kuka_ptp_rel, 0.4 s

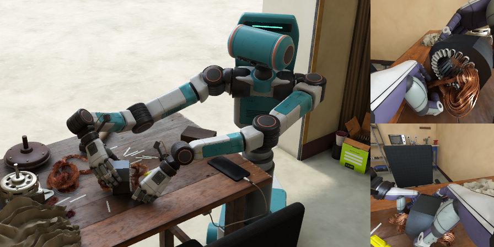R joints 67 53 -7 58 89 -96 -10, 615 -454 84, -14 60 -79, 97 23 1, 93, tips 16 -14 121, 23 103 119, 6 108 121, -11 108 118, -28 98 101. L joints 96 -24 -89 41 69 -39 66, 622 -386 -2, -16 -54 -83, -96 29 0, 17, tips 17 -22 104, 17 -72 105, 6 -37 86, -9 -31 79, -18 -32 71. Torso joints 171. Camera 2107 51 1145, -86 -16 -49, -18 98 0

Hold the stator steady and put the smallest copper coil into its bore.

R: PTP_REL {A1 -0.04, A2 0.03, A3 0.03, A4 0.19, A5 0.01, A6 0.00, A7 0.14}
R: GRIP(89.6)
R: SET_thumb({thumb_x 0.9, thumb_y 0.1, thumb_z -1.0})
R: SET_index({index_x 0.0, index_y 1.3, index_z -0.7})
R: SET_ring({ring_x -0.1, ring_y 1.1, ring_z -0.1})
L: PTP_REL {A1 0.03, A2 0.34, A3 0.00, A4 0.48, A5 -0.13, A6 -0.03, A7 0.20}
L: GRIP(10.2)
L: SET_thumb({thumb_x 0.1, thumb_y -5.3, thumb_z 0.1})
L: SET_index({index_x 0.8, index_y 5.9, index_z -0.1})
